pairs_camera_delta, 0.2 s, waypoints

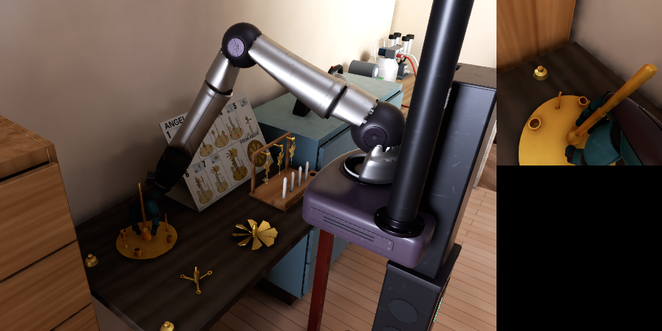R -290 184 1117, 6 99 16, -95 1 30, 19, tips 15 23 124, 15 70 125, 7 44 72, -10 41 63, -21 39 57. Base. Camera 740, 2 -87 -49

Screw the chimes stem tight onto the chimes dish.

position x=-1 y=+1 z=-2 rotation rx=+0.3 ry=-19.7 rz=-11.0 grip=-1 thumb thumb_x=+0 thumb_y=+1 thumb_z=+0 index index_x=+0 index_y=+1 index_z=+0 middle middle_x=+0 middle_y=+0 middle_z=+2 ring ring_x=+0 ring_y=+0 ring_z=+2 little little_x=+0 little_y=+0 little_z=+2 | base forward=+0 left=+0 turn_left=+0.0
